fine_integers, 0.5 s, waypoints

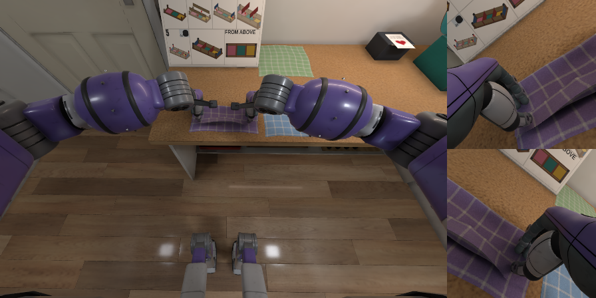R 531 -94 16, 0 1 -100, 100 -1 0, 14, tips 15 33 124, 21 61 125, 4 61 125, -12 62 121. L 538 89 17, 0 0 -100, -100 2 0, 14, tips 15 -32 124, 21 -61 125, 4 -61 125, -12 -62 122. Base. Head 0 62. Camera 169 0 444, 47 0 -88, 0 -100 0
53064,-9425,1575,-22361,-22037,-85,1374,1531,3262,12421,2089,6131,12522,405,6141,12486,-1246,6197,12147,53791,8907,1657,21997,-22403,-22,1390,1503,-3232,12440,2112,-6104,12536,430,-6142,12500,-1226,-6197,12160,0,0,0,3,10832

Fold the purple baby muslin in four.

52726,-9391,1385,-22355,-22037,-75,2469,1493,2518,12473,2089,6531,12522,405,6541,12486,-1246,6597,12147,53402,8898,1466,21990,-22406,-26,2418,1489,-2591,12411,2112,-6473,12535,430,-6510,12497,-1227,-6566,12161,9,-6,0,9,10827
